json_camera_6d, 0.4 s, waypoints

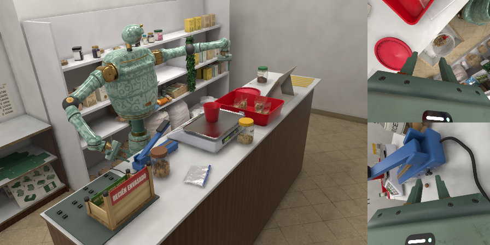R -312 199 1639, 84 42 33, -39 90 -18, 32. L 334 -434 2349, 6 90 44, -99 -1 16, 52. Base. Camera 942, -5 -90 -44
{"right": {"position": [-0.312, 0.199, 1.639], "rotation": [0.372, -0.027, -0.928, -0.386, 0.905, -0.181], "gripper": 0.032}, "left": {"position": [0.334, -0.434, 2.349], "rotation": [-0.147, 0.442, -0.885, -0.987, -0.011, 0.158], "gripper": 0.052}, "base": [0.000, 0.000, 0.000]}

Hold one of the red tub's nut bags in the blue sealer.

{"right": {"position": [-0.313, 0.135, 1.637], "rotation": [0.387, -0.073, -0.919, -0.341, 0.915, -0.216], "gripper": 0.035}, "left": {"position": [0.334, -0.434, 2.349], "rotation": [-0.147, 0.442, -0.885, -0.987, -0.011, 0.159], "gripper": 0.052}, "base": [0.000, 0.000, 0.000]}
